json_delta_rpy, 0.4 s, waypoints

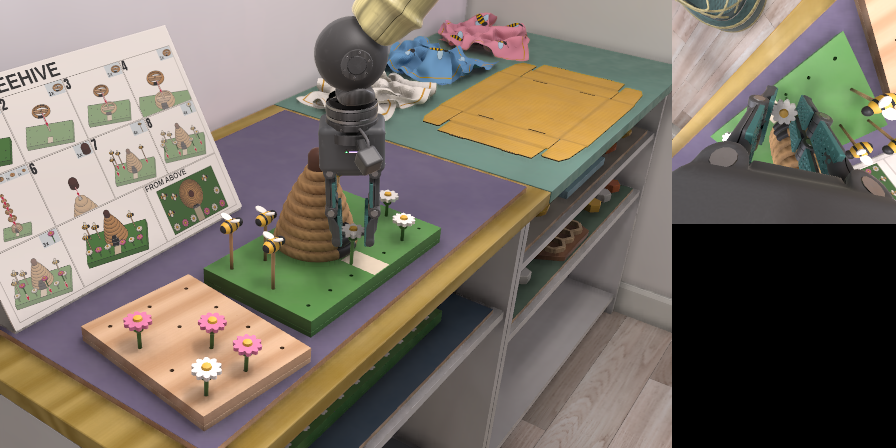R 640 -167 873, -6 -2 -100, 95 32 -7, 28. Camera 350 752 1414, 28 -83 -49, -94 -35 5

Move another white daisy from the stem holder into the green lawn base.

{"arm": {"position": {"x": -1.3, "y": 0.4, "z": -14.4}, "rotation": {"roll": -0.9, "pitch": -0.3, "yaw": 0.0}, "grip": 0.15}}
